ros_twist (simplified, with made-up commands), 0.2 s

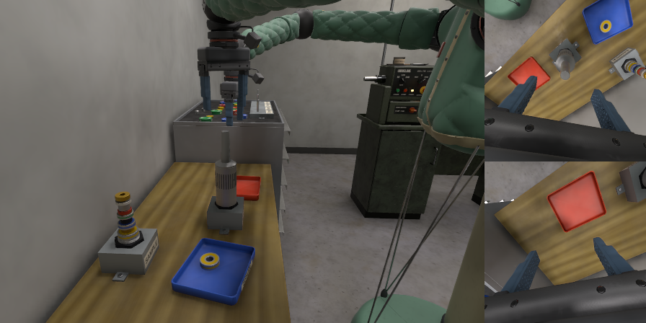R 730 104 229, 0 0 -100, 0 100 0, 84. L 663 343 317, -1 0 -100, 59 80 0, 84. Camera 402 959 414, 31 -89 -34, -94 -34 1

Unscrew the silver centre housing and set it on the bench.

right_twist: {linear: {x: 0.000, y: 0.000, z: 0.000}, angular: {x: 0.00, y: 0.00, z: 0.00}}
right_gripper: {position: 0.084}
left_twist: {linear: {x: 0.003, y: -0.002, z: -0.141}, angular: {x: 0.00, y: 0.00, z: -0.10}}
left_gripper: {position: 0.044}
